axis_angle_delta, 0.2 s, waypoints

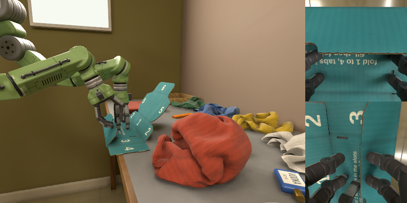R 492 -62 61, 44 1 -90, -90 -1 -44, 28, tips 18 -22 146, 18 22 147, -18 21 146, -18 -23 146. L 528 51 17, 0 -1 -100, 1 100 -1, 93, tips 18 55 147, 18 -55 147, -18 -55 147, -18 55 147. Base. Camera 428 -741 241, 30 94 -16, 95 -30 0

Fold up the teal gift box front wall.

right position: 0.1 -0.1 -0.2; rotation: -0.05 1.00 0.00 3.6; gripper: 4.6; thumb: 0.0 -1.1 0.0; index: 0.0 1.1 -0.1; middle: 0.0 1.1 0.0; ring: 0.0 -1.1 0.0
left position: -0.4 0.2 -1.4; rotation: 0.90 0.42 0.11 0.7; gripper: 9.7; thumb: 0.0 0.1 0.0; index: 0.0 -0.2 0.0; middle: 0.0 -0.1 0.0; ring: 0.0 0.0 0.0
base: 0.0 0.0 0.0
